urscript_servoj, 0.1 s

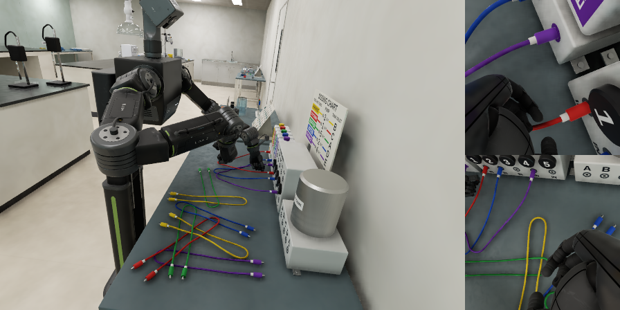R joints 27 72 -30 126 102 -78 70, 346 -193 278, -57 66 -49, 67 3 -74, 11, tips 14 23 91, 15 56 92, 5 37 62, -8 34 55, -18 33 50. L joints 37 36 -60 90 37 -64 156, 555 138 55, 45 -65 -61, -2 -69 72, 11, tips 15 -23 90, 14 -56 92, 5 -36 62, -8 -34 55, -18 -32 51. Torso joints 872. Base. Camera 405 -978 628, -1 91 -41, 99 6 9
servoj([0.4791, 1.2624, -0.5220, 2.1971, 1.7863, -1.3527, 1.2163]) # right
rq_move(221) # right
set_thumb([0.014, 0.023, 0.091]) # right
set_index([0.015, 0.056, 0.092]) # right
set_middle([0.005, 0.037, 0.062]) # right
set_ring([-0.008, 0.034, 0.055]) # right
set_little([-0.018, 0.033, 0.050]) # right
servoj([0.6467, 0.6231, -1.0503, 1.5687, 0.6428, -1.1235, 2.7172]) # left
rq_move(221) # left
set_thumb([0.015, -0.023, 0.090]) # left
set_index([0.014, -0.056, 0.092]) # left
set_middle([0.005, -0.036, 0.062]) # left
set_ring([-0.008, -0.034, 0.055]) # left
set_little([-0.018, -0.032, 0.051]) # left
set_torso([0.872])
set_base([0.000, 0.000, 0.0000])

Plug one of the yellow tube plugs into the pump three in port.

servoj([0.5563, 1.1937, -0.6525, 2.1861, 1.7045, -1.3489, 1.0570]) # right
set_thumb([0.015, 0.023, 0.090]) # right
set_index([0.015, 0.055, 0.092]) # right
set_ring([-0.009, 0.034, 0.055]) # right
set_little([-0.018, 0.033, 0.051]) # right
servoj([0.5999, 0.8046, -1.0209, 1.8521, 0.7095, -1.1463, 2.7057]) # left
rq_move(219) # left
set_thumb([0.014, -0.023, 0.091]) # left
set_index([0.014, -0.057, 0.092]) # left
set_middle([0.005, -0.037, 0.062]) # left
set_ring([-0.008, -0.034, 0.056]) # left
set_base([0.000, 0.000, -0.0002])
